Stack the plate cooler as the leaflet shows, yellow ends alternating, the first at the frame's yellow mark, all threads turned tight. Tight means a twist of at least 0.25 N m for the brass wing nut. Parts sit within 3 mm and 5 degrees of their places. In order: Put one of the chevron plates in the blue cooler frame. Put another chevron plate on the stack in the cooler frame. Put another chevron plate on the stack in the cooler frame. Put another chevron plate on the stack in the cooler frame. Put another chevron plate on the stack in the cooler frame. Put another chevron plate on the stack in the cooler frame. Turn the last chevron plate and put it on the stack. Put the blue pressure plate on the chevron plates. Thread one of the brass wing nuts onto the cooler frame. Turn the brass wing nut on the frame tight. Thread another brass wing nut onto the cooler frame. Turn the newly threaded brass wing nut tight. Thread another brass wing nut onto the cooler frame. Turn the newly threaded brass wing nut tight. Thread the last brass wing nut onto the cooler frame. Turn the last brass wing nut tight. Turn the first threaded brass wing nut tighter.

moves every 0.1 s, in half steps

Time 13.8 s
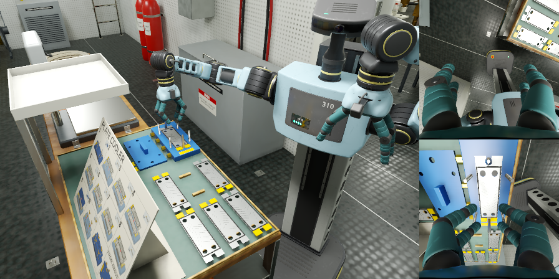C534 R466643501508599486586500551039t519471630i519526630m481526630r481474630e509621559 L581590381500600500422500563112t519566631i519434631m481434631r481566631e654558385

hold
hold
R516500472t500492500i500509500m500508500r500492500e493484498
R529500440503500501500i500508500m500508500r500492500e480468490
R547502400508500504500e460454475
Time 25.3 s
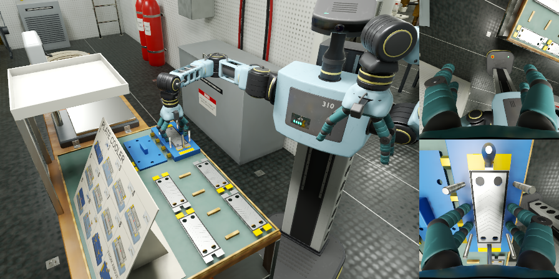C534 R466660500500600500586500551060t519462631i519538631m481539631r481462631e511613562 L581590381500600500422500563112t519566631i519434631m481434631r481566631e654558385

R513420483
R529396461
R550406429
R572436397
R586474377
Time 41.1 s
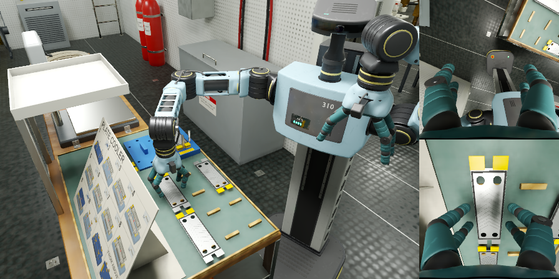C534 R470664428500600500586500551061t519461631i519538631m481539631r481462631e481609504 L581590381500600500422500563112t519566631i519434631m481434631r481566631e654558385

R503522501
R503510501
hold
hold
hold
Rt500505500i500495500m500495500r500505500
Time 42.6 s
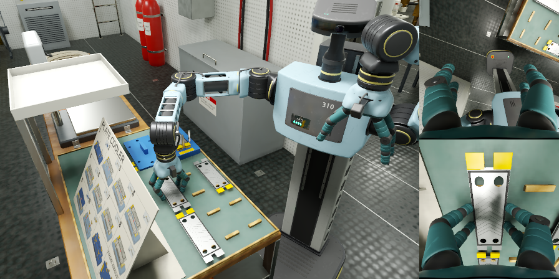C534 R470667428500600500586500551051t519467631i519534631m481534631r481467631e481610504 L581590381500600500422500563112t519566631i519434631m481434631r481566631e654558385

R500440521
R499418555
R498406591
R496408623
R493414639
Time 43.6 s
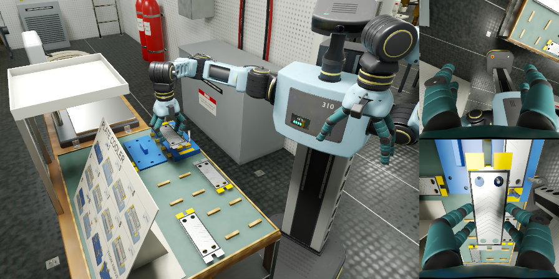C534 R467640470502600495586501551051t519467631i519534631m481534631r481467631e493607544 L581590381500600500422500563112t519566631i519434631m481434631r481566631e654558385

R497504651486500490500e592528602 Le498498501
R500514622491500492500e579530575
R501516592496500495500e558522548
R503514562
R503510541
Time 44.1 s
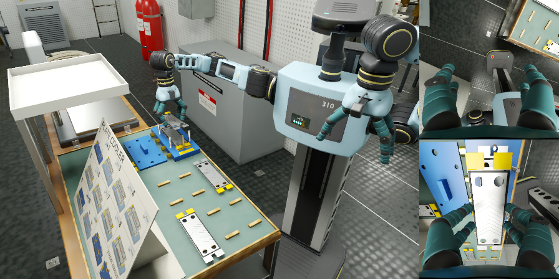C534 R466641498508599486586500551051t519467631i519534631m481534631r481467631e509612560 L581590381500600500422500563112t519566631i519434631m481434631r481566631e654558385

R503504522
R503500510500500500500
hold
R503498501
hold
hold
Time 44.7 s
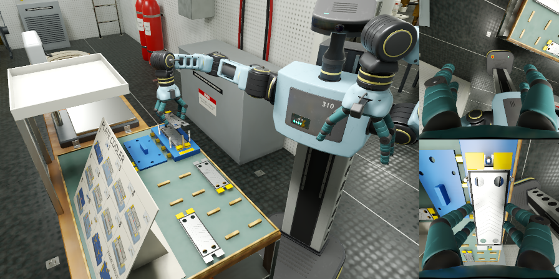C534 R466642500508599486586500551051t519467631i519534631m481534631r481467631e511612562 L581590381500600500422500563112t519566631i519434631m481434631r481566631e654558385

R503510501
R503522501
R503534501
R502542499
R502546499
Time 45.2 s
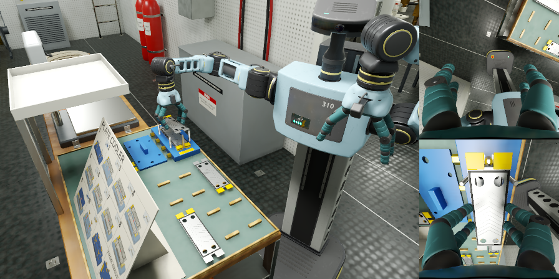C534 R466649500508599487586500551051t519467631i519534631m481534631r481467631e512612562 L581590381500600500422500563112t519566631i519434631m481434631r481566631e654558385

R503546501
R503542501506500504500
R504538499514500510500
R505534496519500513500e492502494
R505530496521500512500e487500492
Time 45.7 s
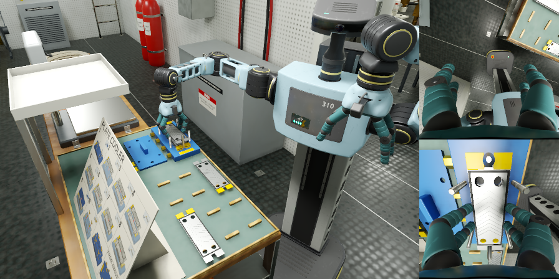C534 R466657500504600493586500551051t519467631i519534631m481534631r481467631e513612563 L581590381500600500422500563112t519566631i519434631m481434631r481566631e654558385

R504520499516500510500
hold
R503502501
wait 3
Rt500505500i500491499m500492499r500508499
Rt500499500i500499500m500499500r500499500
Rt500498500i500502500m500502500r500498500
Rt500496500i500504500m500504500r500496500
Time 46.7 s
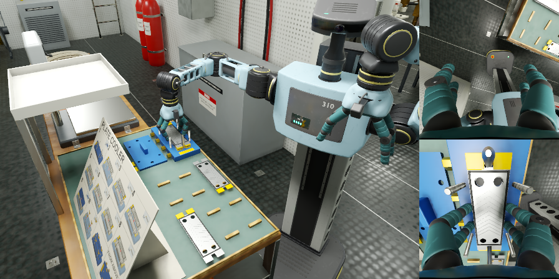C534 R466660500500600500586500551053t519465631i519535631m481534631r481465631e512611562 L581590381500600500422500563112t519566631i519434631m481434631r481566631e654558385

Ri500504500m500504500
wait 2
Rt500499500r500499500
R504484499
R504456499
R514426485
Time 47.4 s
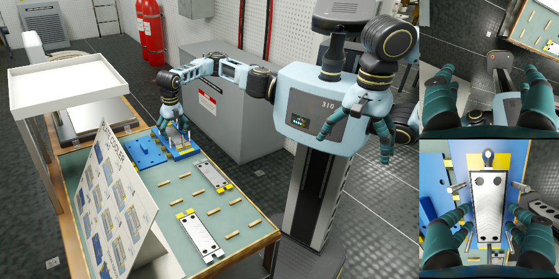C534 R466659500500600500586500551061t519462631i519539631m481538631r481462631e511611562 L581590381500600500422500563112t519566631i519434631m481434631r481566631e654558385

R529404461
R553412430
R571440401
R584474384
R592496375
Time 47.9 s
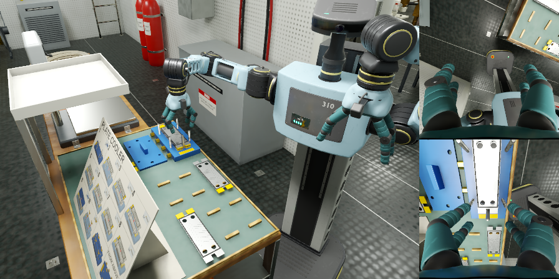C534 R475643488499600500586501551061t519462631i519539631m481539631r481462631e502609554 L581590381500600500422500563112t519566631i519434631m481434631r481566631e654558385

R596514376
R595530379
R591542384
R582550391e444492394 Le498500501
R570548406
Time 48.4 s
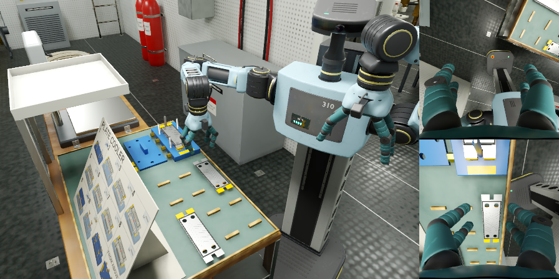C534 R495649460500600501586500551061t519462631i519539631m481539631r481462631e487607534 L581590381500600500422500563112t519566631i519434631m481434631r481566631e654558386

R554540428
R540530449
R529520465
R518512479
R509506489
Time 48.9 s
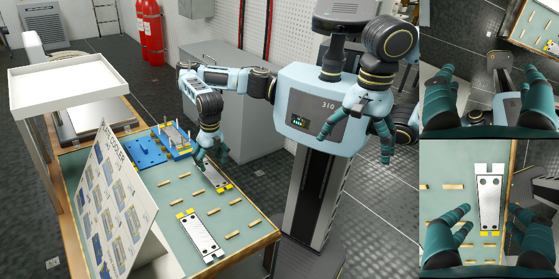C534 R503655448500600500586500551061t519462631i519539631m481539631r481462631e483606521 L581590381500600500422500563112t519566631i519434631m481434631r481566631e654558386

hold
hold
hold
R503520501
R503542501
R503556501
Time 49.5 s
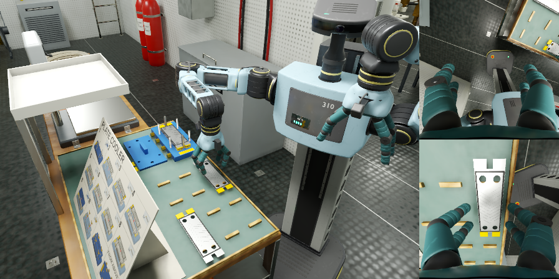C534 R504657447500600500586500551061t519462631i519539631m481539631r481462631e483607521 L581590381500600500422500563112t519566631i519434631m481434631r481566631e654558386

R503554501
R500538500
R500520500
R497508499
R494502496
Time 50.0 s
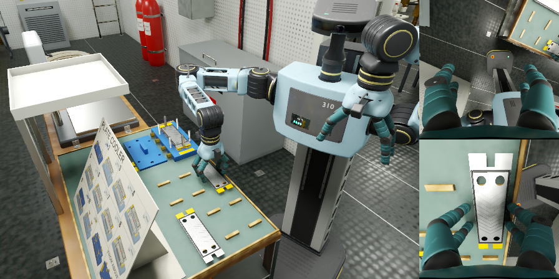C534 R503666447500600500586500551061t519462631i519539631m481539631r481462631e482609521 L581590381500600500422500563112t519566631i519434631m481434631r481566631e654558386

R494504496
R497506499
R500506500
hold
hold
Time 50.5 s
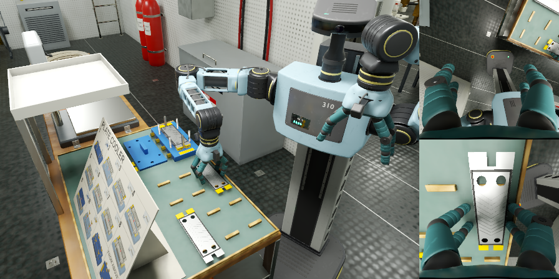C534 R503667446500600500586500551061t519462631i519539631m481539631r481462631e482610520 L581590381500600500422500563112t519566631i519434631m481434631r481566631e654558386

hold
Rt500505500i500495500m500495500r500505500
hold
Rt500505500i500495500m500495500r500505500
Rt500504500i500495500m500495500r500504500
Rt500503500r500504500
Rt500506499i500489498m500489498r500511498
Rt500511498i500483497m500483497r500517497
Ri500482497m500482497
Rm500483497r500517496
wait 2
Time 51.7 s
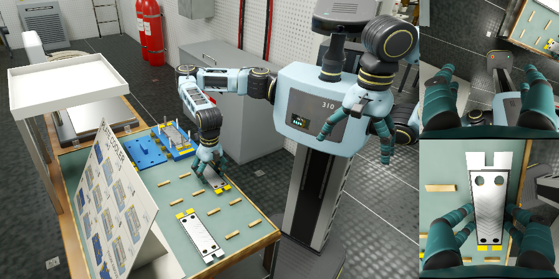C534 R503668446500600500586500551051t519467631i519534631m481534631r481467631e482610520 L581590381500600500422500563112t519566631i519434631m481434631r481566631e654558386

hold
R501482502
R501454502
R491420511
R476394529
R455390555
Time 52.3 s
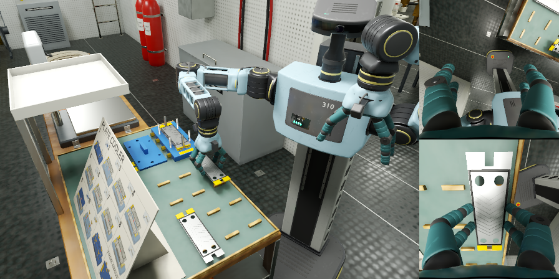C534 R502659447500600500586500551051t519467631i519534631m481534631r481467631e483607523 L581590381500600500422500563112t519566631i519434631m481434631r481566631e654558386

R435404584
R421426606
R415444620499500498500
R414458629494500496500
R416470635489500493500e577520607
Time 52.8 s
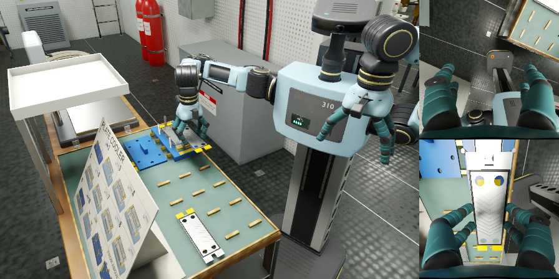C534 R487641466501600498586500551051t519467631i519534631m481534631r481467631e493607544 L581590381500600500422500563112t519566631i519434631m481434631r481566631e654558386

R420486635485500492500e582526595 Le498500501
R426502629484500490500e577528576
R438514613487500492500
R453518589
R469516565
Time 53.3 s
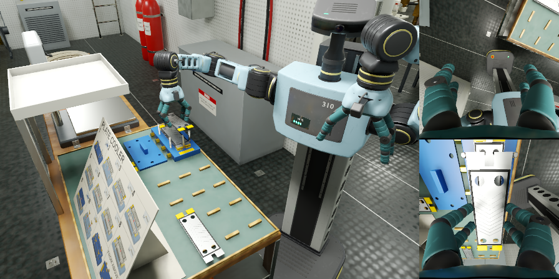C534 R471640493508599487586500551051t519467631i519534631m481534631r481467631e508612560 L581590381500600500422500563112t519566631i519434631m481434631r481566631e654558386

R478510543
R488506527501500502500
hold
hold
hold
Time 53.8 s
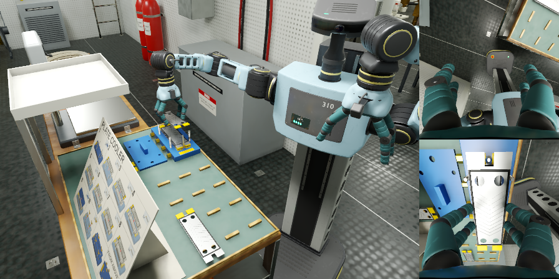C534 R466642500508599486586500551051t519467631i519534631m481534631r481467631e511612562 L581590381500600500422500563112t519566631i519434631m481434631r481566631e654558386

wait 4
R504496499
hold
hold
hold
R502510499
R502522499
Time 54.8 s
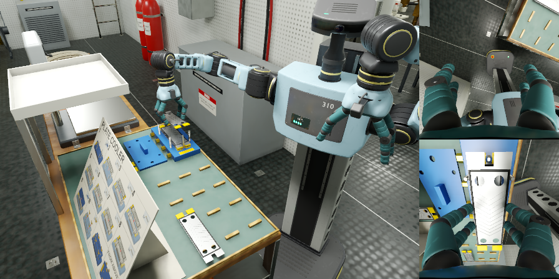C534 R467642500508599486586500551051t519467631i519534631m481534631r481467631e511612562 L581590381500600500422500563112t519566631i519434631m481434631r481566631e654558386

R502536499
R503542501
R503546501e508504504
R503546501503500501500e505504503
R502542499508500504500e500502500
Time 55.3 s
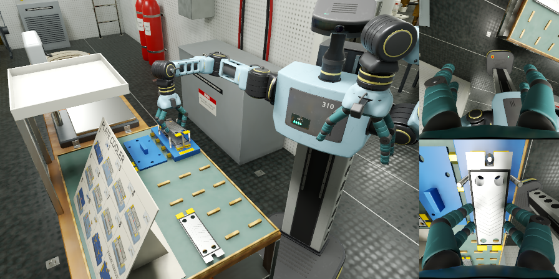C534 R466652500508599487586500551051t519467631i519534631m481534631r481467631e513612563 L581590381500600500422500563112t519566631i519434631m481434631r481566631e654558386

R504534499516500510500e494500496
R506528498519500513500
R506524498519500513500
R504518499513500508500
R504510499508500506500
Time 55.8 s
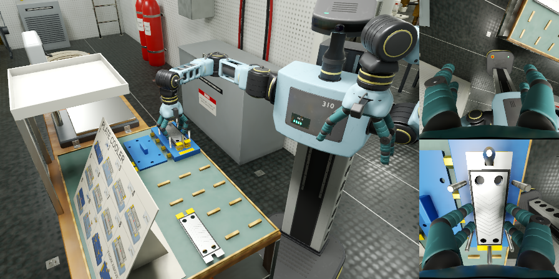C534 R467658500502600498586500551051t519467631i519534631m481534631r481467631e511612562 L581590381500600500422500563112t519566631i519434631m481434631r481566631e654558386

R502502499
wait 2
Rt500508499i500487498m500487498r500512498
Rt500503500i500496500m500496500r500504500
Rt500499500i500501500m500501500r500499500
Rt500497500i500503500m500503500r500497500
Rt500496500i500504500m500504500r500496500
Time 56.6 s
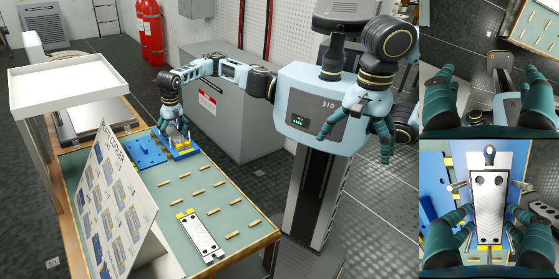C534 R466659500500600500586500551055t519465631i519537631m481537631r481465631e511612562 L581590381500600500422500563112t519566631i519434631m481434631r481566631e654558386

hold
Rt500497500i500501500m500502500r500497500
hold
R502494499
R504470499
R504440492
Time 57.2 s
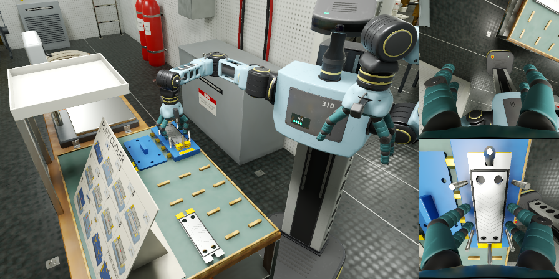C534 R467657500500600500586500551060t519462631i519538631m481539631r481462631e511612561 L581590381500600500422500563112t519566631i519434631m481434631r481566631e654558386

R511412469
R516400440
R525416403
R531442376
R536472358
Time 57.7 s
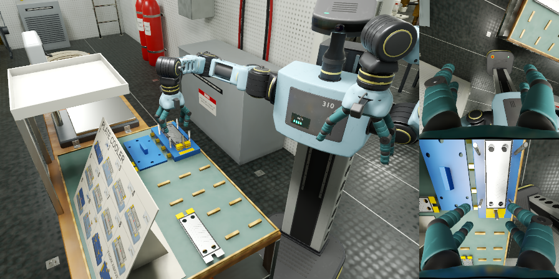C534 R470640483500600501586500551060t519462631i519538631m481539631r481462631e500608552 L581590381500600500422500563112t519566631i519434631m481434631r481566631e654558386

R540492350
R541504350
R541510350
R540514350e450486373
R540516350e462484363
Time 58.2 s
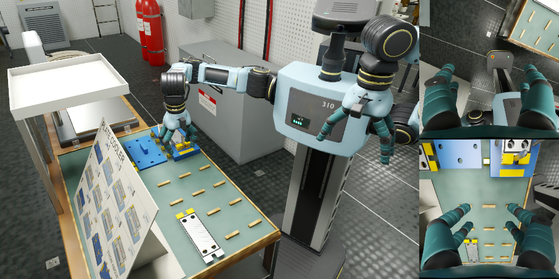C534 R477641454500600501586499551060t519462631i519538631m481539631r481462631e484605527 L581590381500600500422500563112t519566631i519434631m481434631r481566631e654558386

R541520350e474484361
R542524352
R542530352
R540532352
R541534354
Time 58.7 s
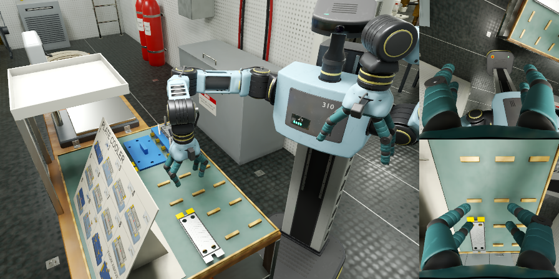C534 R486647418501600502586499551060t519462631i519538631m481539631r481462631e481603496 L581590381500600500422500563112t519566631i519434631m481434631r481566631e654558386

R541536356
R539536363
R535532375
R530526398
R523520421
